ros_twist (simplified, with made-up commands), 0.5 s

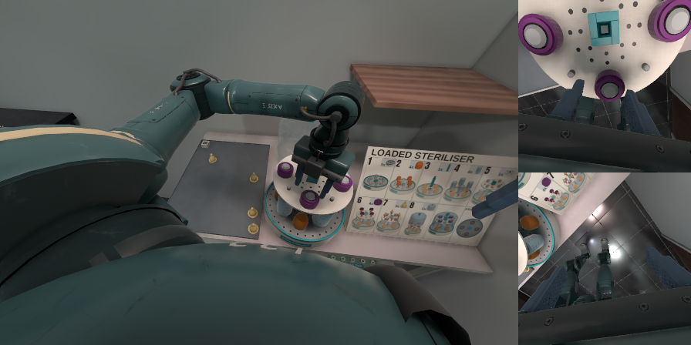R 404 -213 357, 0 0 -100, 0 -100 0, 110. L 376 96 250, -2 0 -100, 0 -100 1, 56. Base. Head 36 49. Camera 92 46 596, 53 39 -75, 59 -80 0

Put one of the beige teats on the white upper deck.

right_twist: {linear: {x: 0.000, y: 0.000, z: 0.000}, angular: {x: 0.00, y: 0.00, z: 0.00}}
right_gripper: {position: 0.110}
left_twist: {linear: {x: 0.070, y: 0.194, z: 0.033}, angular: {x: 0.00, y: -0.03, z: 0.31}}
left_gripper: {position: 0.056}
cmd_vel: {linear: {x: 0.000, y: 0.000}, angular: {z: 0.000}}
head: {pan: 0.00, tilt: 0.00}
